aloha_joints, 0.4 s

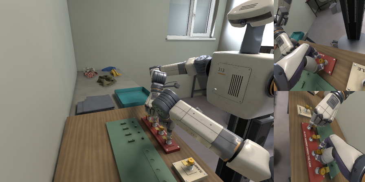R joints 60 59 -66 132 65 -63 20, 428 -133 63, 0 -1 -100, 63 77 -1, 9, tips 15 30 124, 16 65 125, 7 44 64, -10 41 57, -22 41 52. L joints 63 24 -63 98 100 -90 -60, 430 7 65, 0 1 -100, 63 77 1, 10, tips 15 -29 124, 16 -64 125, 7 -44 64, -9 -41 57, -22 -40 52. Torso joints 659. Base. Camera 740 439 457, -32 -88 -35, -94 34 0
[1.104, 0.422, -1.103, 1.708, 1.741, -1.564, -1.047, 0.10, 0.015, -0.029, 0.124, 0.016, -0.064, 0.125, 0.007, -0.044, 0.064, -0.009, -0.041, 0.057, -0.022, -0.040, 0.052, 1.045, 1.036, -1.160, 2.298, 1.132, -1.099, 0.341, 0.10, 0.015, 0.030, 0.124, 0.016, 0.065, 0.125, 0.007, 0.044, 0.064, -0.010, 0.041, 0.057, -0.022, 0.041, 0.052, 0.659, 0.000, 0.000, 0.000]

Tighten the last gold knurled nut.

[1.021, 0.590, -1.081, 2.030, 1.337, -1.265, -0.196, 0.12, 0.015, -0.028, 0.124, 0.015, -0.066, 0.125, 0.007, -0.043, 0.070, -0.010, -0.040, 0.061, -0.022, -0.039, 0.056, 1.118, 0.947, -1.171, 2.013, 1.752, -1.201, -0.724, 0.12, 0.015, 0.028, 0.124, 0.015, 0.066, 0.125, 0.007, 0.044, 0.070, -0.010, 0.042, 0.061, -0.021, 0.040, 0.056, 0.658, 0.000, 0.000, 0.000]
